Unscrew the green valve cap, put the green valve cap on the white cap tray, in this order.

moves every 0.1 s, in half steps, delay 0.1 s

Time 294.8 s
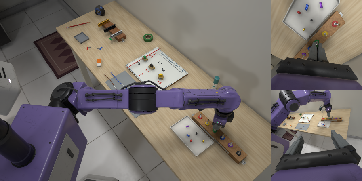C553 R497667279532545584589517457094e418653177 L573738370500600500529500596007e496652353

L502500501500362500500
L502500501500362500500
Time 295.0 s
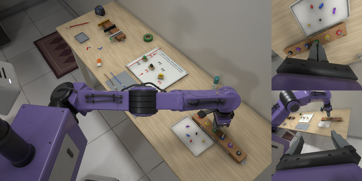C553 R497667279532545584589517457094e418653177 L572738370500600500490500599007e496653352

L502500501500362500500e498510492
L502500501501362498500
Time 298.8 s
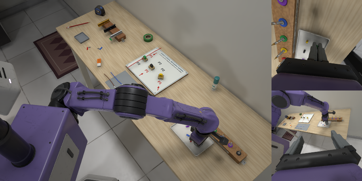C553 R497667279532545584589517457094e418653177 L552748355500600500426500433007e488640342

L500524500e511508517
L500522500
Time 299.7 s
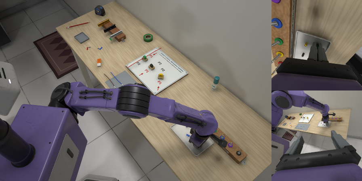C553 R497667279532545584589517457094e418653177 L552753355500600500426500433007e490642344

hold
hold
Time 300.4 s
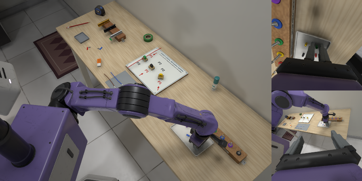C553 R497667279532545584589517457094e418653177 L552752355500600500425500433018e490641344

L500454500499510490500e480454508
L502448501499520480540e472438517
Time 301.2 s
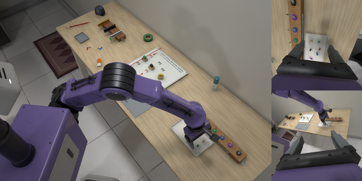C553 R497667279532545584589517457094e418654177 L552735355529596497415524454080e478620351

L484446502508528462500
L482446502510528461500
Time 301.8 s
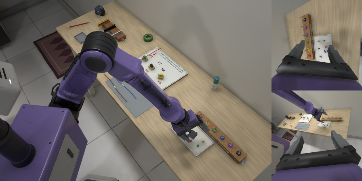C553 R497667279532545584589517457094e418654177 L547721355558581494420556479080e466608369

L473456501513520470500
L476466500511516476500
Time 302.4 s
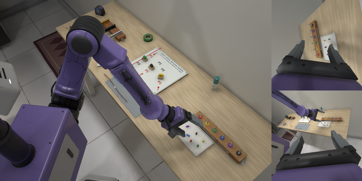C553 R497667279532545584589517457094e418654177 L542713355572569492430571493080e460605375

hold
hold
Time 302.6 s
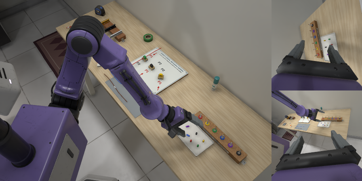C553 R497667279532545584589517457094e418654177 L543713355572569492430571493080e460605375

L499500502
hold
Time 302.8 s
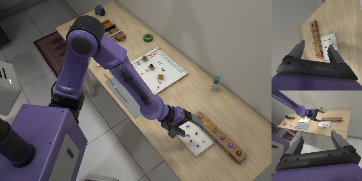C553 R497667279532545584589517457094e418654177 L542713355571569492430571493080e460605375

hold
hold
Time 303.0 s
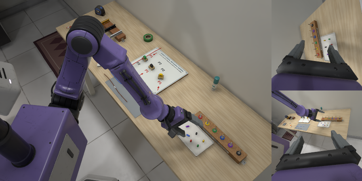C553 R497667279532545584589517457094e418654177 L542713356571569492430571493080e460605375

hold
hold
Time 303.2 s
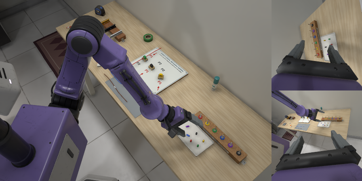C553 R497667279532545584589517457094e418654177 L542713356571569492430571493080e460605375

done
